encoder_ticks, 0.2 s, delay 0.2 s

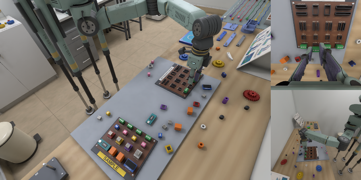R joints -49 98 89 83 82 92 148, 804 71 73, 0 0 -100, 4 100 0, 21. Torso joints 614. Base. Camera 931 -441 570, -47 47 -75, 78 61 -10
1492,3160,3060,2991,2985,3094,3735,21,614,0,0,2048

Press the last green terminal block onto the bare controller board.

1493,3157,3063,2991,2988,3091,3734,11,614,0,0,2048
